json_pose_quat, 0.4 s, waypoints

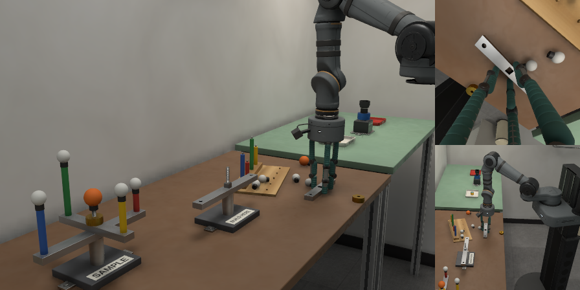R 440 -171 818, 0 0 -100, 97 -26 0, 39. Base. Camera 327 1143 1253, 30 -92 -24, -95 -31 0
{"arm": {"position": [0.440, -0.171, 0.818], "rotation": [0.000, -0.794, -0.609, 0.000], "gripper": 0.039}, "base": [0.000, 0.000, 0.000]}

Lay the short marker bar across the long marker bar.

{"arm": {"position": [0.440, -0.171, 0.830], "rotation": [0.002, -0.793, -0.609, 0.002], "gripper": 0.030}}
